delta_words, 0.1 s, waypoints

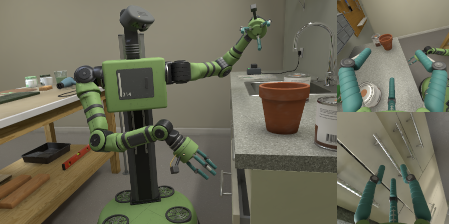R 126 439 871, 71 68 -16, -66 73 15, 42. L 360 -30 1111, -30 27 -91, -93 -30 22, 102. Camera 515, -1 23 97, 100 6 0

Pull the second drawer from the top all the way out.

R right 42 down 37 near 7 tipaway 0 open 1 L right 0
